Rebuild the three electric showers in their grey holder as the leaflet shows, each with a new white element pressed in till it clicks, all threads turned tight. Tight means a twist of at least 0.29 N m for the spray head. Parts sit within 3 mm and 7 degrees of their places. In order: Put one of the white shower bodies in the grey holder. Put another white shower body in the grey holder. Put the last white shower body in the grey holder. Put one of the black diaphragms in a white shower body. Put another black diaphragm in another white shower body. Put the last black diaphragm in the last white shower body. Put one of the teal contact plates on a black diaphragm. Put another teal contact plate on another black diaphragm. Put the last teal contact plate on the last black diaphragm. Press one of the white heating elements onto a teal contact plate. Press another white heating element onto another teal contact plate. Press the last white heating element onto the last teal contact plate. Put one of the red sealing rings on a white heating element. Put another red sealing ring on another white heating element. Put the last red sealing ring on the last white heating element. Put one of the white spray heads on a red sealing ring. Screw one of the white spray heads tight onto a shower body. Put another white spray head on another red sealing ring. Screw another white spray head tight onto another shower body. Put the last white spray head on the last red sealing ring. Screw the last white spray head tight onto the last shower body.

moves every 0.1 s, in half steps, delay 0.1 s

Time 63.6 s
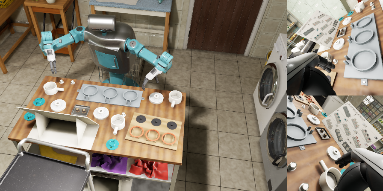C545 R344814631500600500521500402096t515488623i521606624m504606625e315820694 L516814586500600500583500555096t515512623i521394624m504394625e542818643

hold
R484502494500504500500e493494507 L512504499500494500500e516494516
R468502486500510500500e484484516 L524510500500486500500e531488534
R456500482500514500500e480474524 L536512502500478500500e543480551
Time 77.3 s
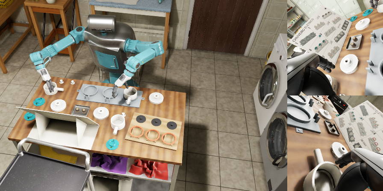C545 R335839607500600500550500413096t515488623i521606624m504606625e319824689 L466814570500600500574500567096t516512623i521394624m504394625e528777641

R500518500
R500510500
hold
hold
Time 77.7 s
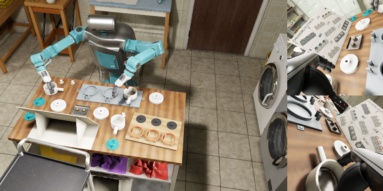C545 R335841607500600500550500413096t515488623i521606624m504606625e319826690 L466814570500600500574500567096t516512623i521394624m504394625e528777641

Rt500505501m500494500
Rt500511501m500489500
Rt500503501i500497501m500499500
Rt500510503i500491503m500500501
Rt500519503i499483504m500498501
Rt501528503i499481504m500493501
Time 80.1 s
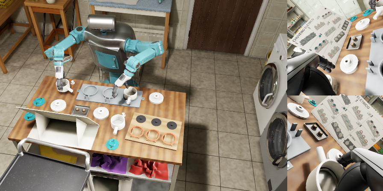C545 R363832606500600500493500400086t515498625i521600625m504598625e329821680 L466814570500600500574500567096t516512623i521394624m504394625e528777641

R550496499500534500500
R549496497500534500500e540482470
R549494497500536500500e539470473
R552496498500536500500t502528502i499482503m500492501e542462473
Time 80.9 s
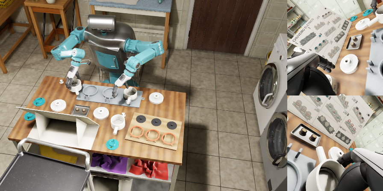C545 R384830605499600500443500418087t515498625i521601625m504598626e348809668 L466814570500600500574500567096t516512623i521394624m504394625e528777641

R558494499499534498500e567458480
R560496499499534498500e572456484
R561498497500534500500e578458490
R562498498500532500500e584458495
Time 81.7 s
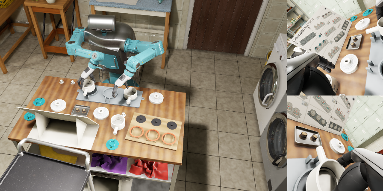C545 R407831604500600500414500450087t515498625i521601625m504598626e376795666 L466814570500600500574500567096t516512623i521394624m504394625e528777641

hold
hold
R500498500t500527501i499481503m501491500
R501504502
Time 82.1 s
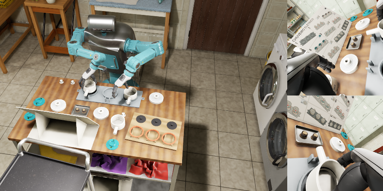C545 R408831604500600500413500451087t515498625i521601625m504598626e376795665 L466814570500600500574500567096t516512623i521394624m504394625e528777641

R501514502e496498501
R500522500e494498502
R500522500e496500501
R501524502499500498500e496502498
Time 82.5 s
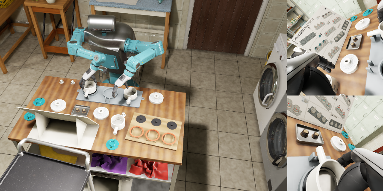C545 R408835605500600500413500451087t515498625i521601625m504598626e376795666 L466814570500600500574500567096t516512623i521394624m504394625e528777641

R500524500e493506497
R500516500e496504498
hold
R500504500
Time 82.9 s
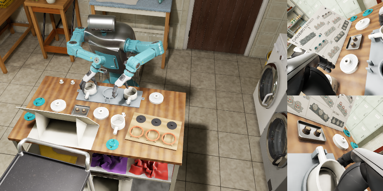C545 R408838605500600499413500451087t515497625i521601625m504598626e375796665 L466814570500600500574500567096t516512623i521394624m504394625e528777641

hold
hold
R500500500500500500500
hold
hold
Rt502527502i499482503
R500500500
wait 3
Rt501519502i499488503m500494501
Rt500505501i500496501m500498500
Rt500499500i500500501m500501500
Rt500499500i500499500m500501500
Rt500499500i500501500m500502500
Rt500499500i500501500m500503500
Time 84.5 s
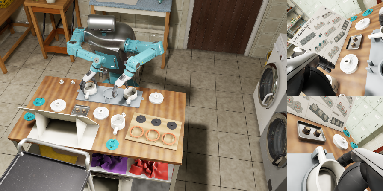C545 R408838605500600499413500451094t515493624i521605624m504600626e375796665 L466814570500600500574500567096t516512623i521394624m504394625e528777641

Ri500501500
hold
R500498500
R500484500e505482504
R498468501t501502501i499498501e506466508
R492456506500496500500t501501500e492464510
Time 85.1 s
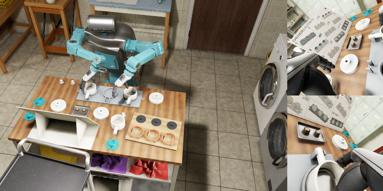C545 R408836605500600499413500451096t515492624i521605624m504602626e375795666 L466814570500600500574500567096t516512623i521394624m504394625e528777641

R476456512500492500500t500499500m500502500e469458514
R451464524500486500500t500497499e430460519
R429472537500480500500m500502499e399464526
R413478546502474499500e383458542 Le499500498
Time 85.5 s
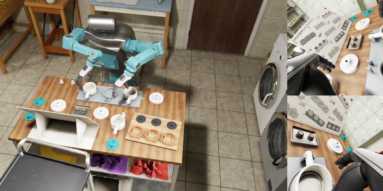C545 R398827610500600499418499442096t515491624i521604625m504604626e362784670 L466813570500600500574500567096t516512623i521394624m504394625e528777641

R405486549503472501500i501501500e379466554
R405486549503468501500t500499500m500501500e378484563
R407484552502466499500e381498570
R406486551500464500500
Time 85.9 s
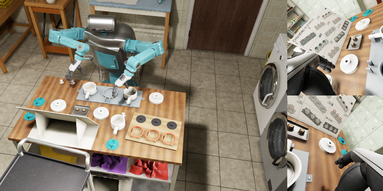C545 R378824620500600499434500425096t515489624i521604625m504605625e336780683 L466814570500600500574500567096t516512623i521394624m504394625e528778641

R407484548500464500500
R409484548503464501500
R409486548503462501500
R408488547500462500500
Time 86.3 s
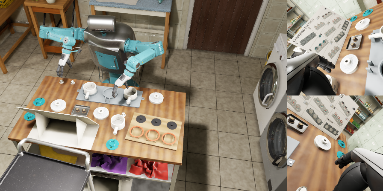C545 R359821630500600500457500410096t515489624i522604625m504605625e315785702 L466814570500600500574500567096t516512623i521394624m504394625e528778641

R407486548500464500500
R405486549501464502500
R406486551503466501500
R406486551502468499500
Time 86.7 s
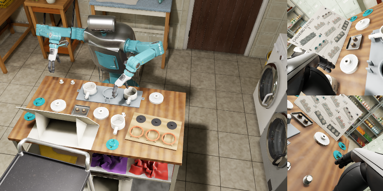C545 R341818639500600499479499402096t515489624i522604625m504605625e306792717 L466814570500600500574500567096t516512623i521394624m504394625e528778641

R407484548500468500500e480528580
R411486544501472502500e488522567
R424488541501478502500e493516549
R441494531501486502500e497512534
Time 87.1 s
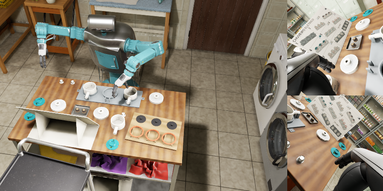C545 R322815649500600499500499400096t515489624i522604625m504605625e301798734 L466813570500600500574500567096t516512623i521394624m504394625e528777641

R459494521500490500500e498508521
R481496511e498504508
Re498500501
R500500500
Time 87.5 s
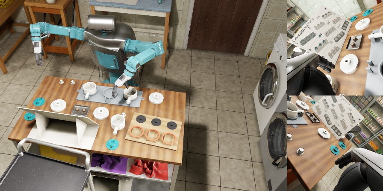C545 R315814653500600499507499400096t515489624i522604625m504605625e300800739 L466814570500600500574500567096t516512623i521394624m504394625e528777641

hold
B501500501
B506502509
B516505523
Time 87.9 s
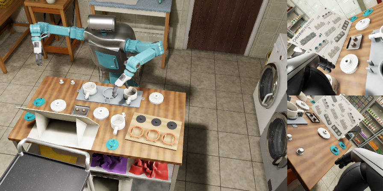C545 R316814651500600499507499400096t515489624i522604625m504605625e300800737 L468813570500600500574500568096t516512623i521394624m504394625e529777641

B526509538
B535512550
B542515560
B546516567
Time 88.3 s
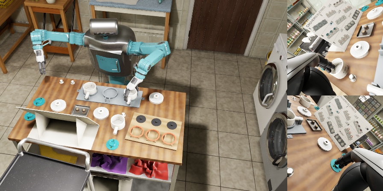C545 R328814624500600499519499402096t515489624i522604625m504605625e302800713 L489814561500600500565500576096t516512623i521394624m504394625e538777640

B548517570
B547517569
B544516565
B539514557
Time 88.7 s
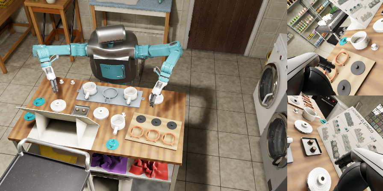C545 R362814575500600500542500409096t515489624i522604625m504605625e317800650 L534814551500600500545500589096t516512623i521394624m504394625e565777640

B532511547
B523508534
B513505520
hold
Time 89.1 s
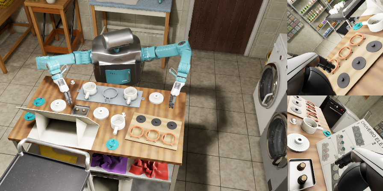C545 R382814555500600500552500414096t515489624i522604625m504605625e329800624 L555814551499600500535500594096t516512623i521394624m504394625e576777643

hold
hold
hold
hold
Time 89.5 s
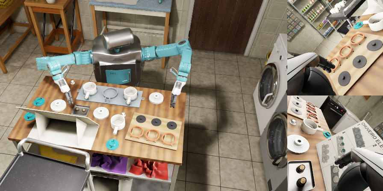C545 R382814555501600500552499414096t515489624i522604625m504605625e329800625 L555814551500600500535500594096t516512623i521394624m504394625e576777643

hold
hold
L503500501
L507498503500498500500
L516494506498496501500
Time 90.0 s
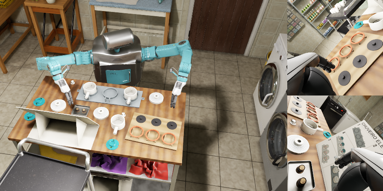C545 R382814555501600500552499414096t515489624i522604625m504605625e329800625 L555814552500600500535500594096t516512623i521394624m504394625e576777643

L524492510498492501500
L534488513498490501500e508498521
L541486518497488502500e509496528
L549484522496486505500e511500534
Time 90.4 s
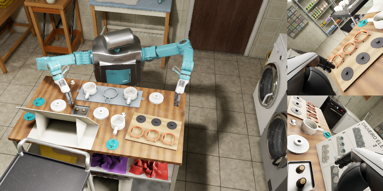C545 R382814555501600500552499414096t515489624i522604625m504605625e329800625 L562811554498600498528502596096t516512623i521394624m504394625e578777648

L555486527496484505500e513504537
L562488530497482507500e516508540
L563488534496480508500e517510542
L566490539495478511500e519518548
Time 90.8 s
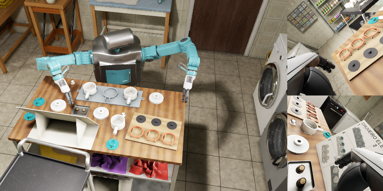C545 R382814555501600500552499414096t515489624i522604625m504605625e329800625 L573809560494600495517506598096t516512623i521394624m504394625e581778654

L566498542495478513500e519522548
L564504543496480515500e519528548
L560510541495480518500e518532544
L555516540495480521500e518540541
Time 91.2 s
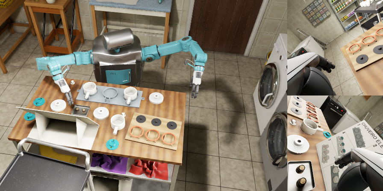C545 R382814555501600500552499414096t515489624i522604625m504605625e329800625 L588809569483598489498511599096t516512623i521394624m504394625e586785666

L545524537496482522500e516544537
L535530529497486524500e515550529
L525536522497490527500e513552523
L512540514497492527500e514560513
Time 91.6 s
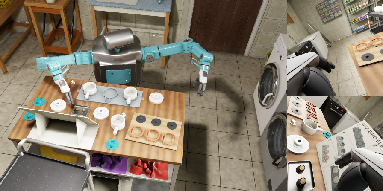C545 R382814555501600500552499414096t515489624i522604625m504605625e329800625 L595815576467593483485513598096t516512623i521394624m504394625e589796673

L497542502497496527500e511560502
L483542490498500528500e507558493
L469538480499502527500e506556481
L455532470498506526500e504556471
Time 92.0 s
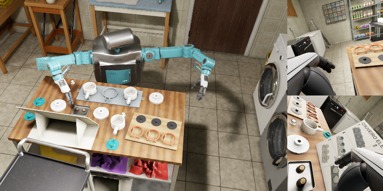C545 R382814555501600500552499414096t515489624i522604625m504605625e329801625 L591823574449584480482512598096t516512623i521394624m504394625e591809672

L442524462499512523500e500550461
L430516456498516518500e497538451
L424508450497518514500e495530443
L422502447497520507500e490524436
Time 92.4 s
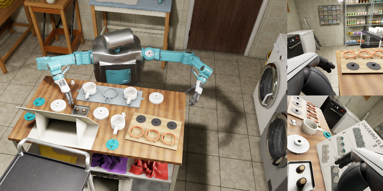C545 R382814555500600500552500414096t515489624i522604625m504605625e329800625 L579826566437576485489511599096t516512623i521394624m504394625e591816665

L421494450496524498500e487512431
L421488453496526491500e483502434
L424484458496526483500e482492435
L430478466495526479500e480482436
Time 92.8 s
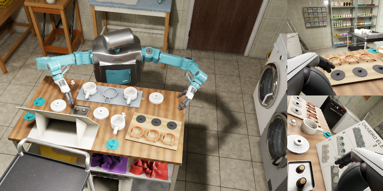C545 R382814555500600500552500414096t515489624i522604625m504605625e329800625 L560825555439579495510513599096t516512623i521394624m504394625e587818647

L435474472496524476500e479472442
L439470474496522473500e478464447
L444466478497520471500e476458451
L450464484497518471500e475456457
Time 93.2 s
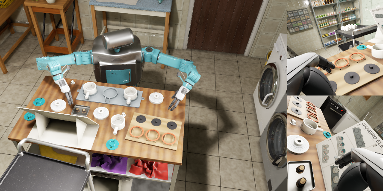C545 R382814555500600500552500414096t515489624i522604625m504605625e329800625 L548819550455589503529512595096t516512623i521394624m504394625e582811635

L458462488495516472500e477450467
L464464491495514472500e477452470
L470464492495512472500e476454473
L474464494496510473500e476454480
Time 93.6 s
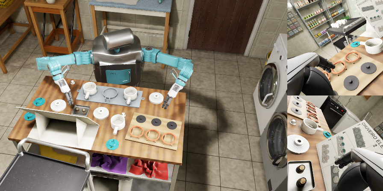C545 R382814555500600500552500414096t515489624i522604625m504605625e329800625 L540811548475597504541507591096t516512623i521394624m504394625e577801628

L479466498496506476500e480458485
L483468497495506479500e481462486
L486472497496504481500e484468494
L492476498497502482500e485470493
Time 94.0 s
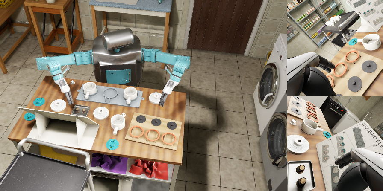C545 R382814555500600500552500414096t515489624i522604625m504605625e329800625 L538805547490599502545503589096t516512623i521394624m504394625e574795626

L492478503497502485500e489478498
L496486501498502490500e492486498
L497492499e497492502
hold
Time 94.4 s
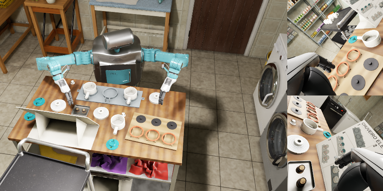C545 R382814555500600500552500414096t515489624i522604625m504605625e329800625 L537801547500600500547500588096t516512623i521394624m504394625e571789625

hold
hold
L496502498
L482506495499502498500
L464514491499504498500
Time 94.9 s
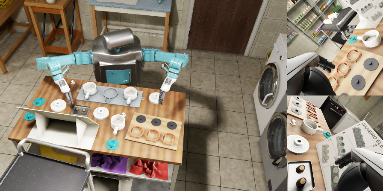C545 R382814555501600500552499414096t515489624i522604625m504605625e329800625 L536802547500600500547500588096t516512623i521394624m504394625e571789625

L442522487500508500500
L425528484500512500500
L413532480500516500500
L409536478500518500500e463502465
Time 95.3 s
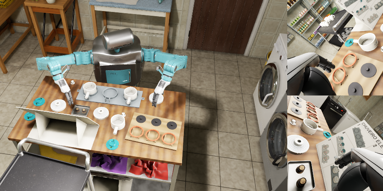C545 R382814555500600500552499414096t515489624i522604625m504605625e329800625 L523806544500600500553500585096t516512623i521394624m504394625e566791618

L406538477500520500500
L408536479500522500500
L406540477500522500500
L405538476498522501500
